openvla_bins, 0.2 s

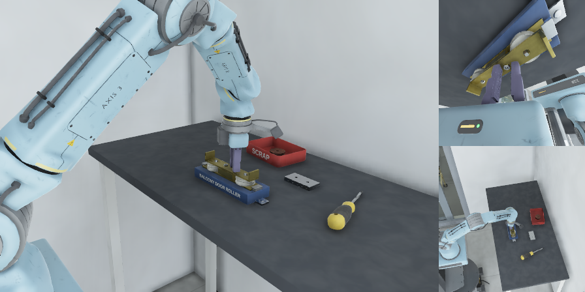R 39 46 918, -1 94 33, 20 33 -92, 17. Base. Camera 412, 1 -94 -33

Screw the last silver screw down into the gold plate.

129 127 129 128 65 105 62 128 128 128
